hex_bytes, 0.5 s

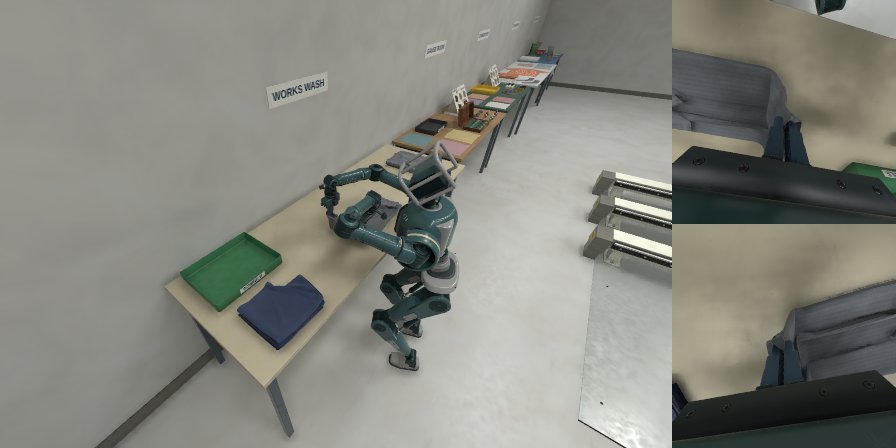R -47 948 1285, -4 100 4, 62 -1 78, 3. L 125 948 1159, -20 97 15, -62 -1 -79, 5. Base. Camera 1110, -1 62 78, 100 2 0

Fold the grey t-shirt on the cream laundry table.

80F8657BA800800800FFF7FA7987B6800800800F93800800800
